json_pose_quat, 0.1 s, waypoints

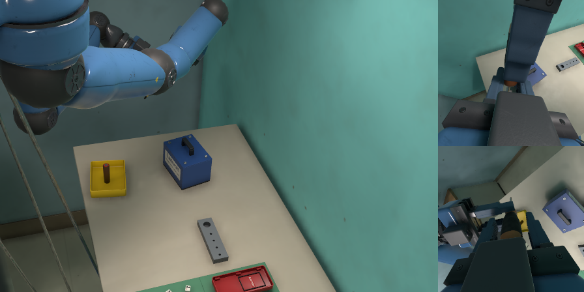R 426 329 310, -40 33 -86, 76 -40 -51, 55. L 410 343 280, 74 -37 -56, -51 -86 -10, 27. Base. Camera 64 -897 1076, 31 71 -63, 94 -34 9
{"right": {"position": [0.426, 0.329, 0.310], "rotation": [0.253, -0.831, -0.487, 0.090], "gripper": 0.055}, "left": {"position": [0.410, 0.343, 0.280], "rotation": [0.082, 0.846, -0.256, 0.460], "gripper": 0.027}, "base": [0.000, 0.000, 0.000]}

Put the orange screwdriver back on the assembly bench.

{"right": {"position": [0.453, 0.306, 0.369], "rotation": [0.253, -0.830, -0.489, 0.090]}, "left": {"position": [0.412, 0.343, 0.278], "rotation": [0.086, 0.855, -0.238, 0.454], "gripper": 0.001}}
